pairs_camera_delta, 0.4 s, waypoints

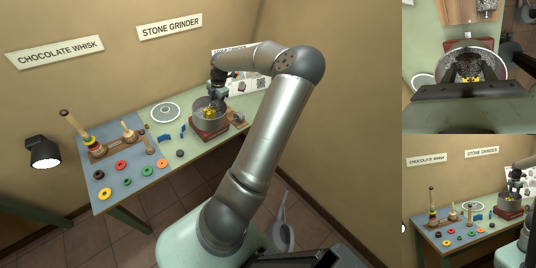R 77 -150 825, 0 63 78, 56 64 -52, 57. Camera 700, 0 -63 -78

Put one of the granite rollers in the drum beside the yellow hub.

position x=+0 y=+6 z=+7 grip=-10
